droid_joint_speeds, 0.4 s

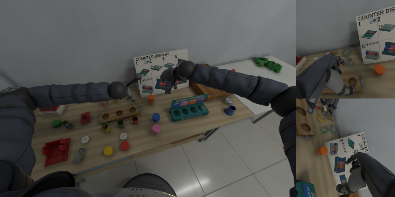R joints 85 28 -91 94 51 -56 15, 627 -39 217, 35 -25 -90, 58 82 -1, 47, tips 15 4 125, 15 89 125, 6 44 74, -10 40 66, -21 39 60. L joints 72 49 -87 121 33 -86 124, 536 176 175, 22 -28 -93, -75 -67 2, 47, tips 15 -4 124, 15 -89 125, 6 -43 74, -10 -40 66, -22 -39 59. Torso joints 749. Base. Camera 127 12 657, 64 10 -76, 15 -99 0

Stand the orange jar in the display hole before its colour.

[0.00, 0.01, 0.00, 0.00, 0.00, 0.01, 0.00, 0.51, 0.000, 0.000, 0.000, 0.000, 0.000, 0.000, 0.000, 0.000, 0.000, 0.000, 0.000, 0.000, 0.000, 0.000, 0.000, 0.00, -0.01, 0.00, -0.01, 0.00, -0.01, 0.00, 0.51, 0.000, 0.000, 0.000, 0.000, 0.000, 0.000, 0.000, 0.000, 0.000, 0.000, 0.000, 0.000, 0.000, 0.000, 0.000, 0.000, 0.000, 0.000, 0.403]
